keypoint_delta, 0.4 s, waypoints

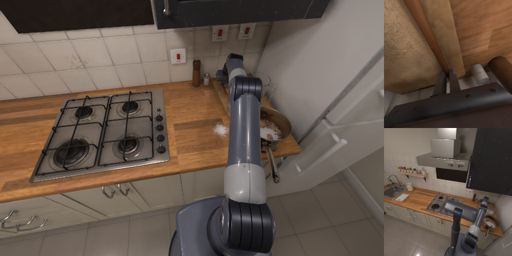R 186 629 841, -8 88 46, -99 0 -16, 10. Base. Head -10 52. Camera 675, 0 79 62, 100 0 0

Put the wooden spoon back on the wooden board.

R500509500490499499510499502 B500500500
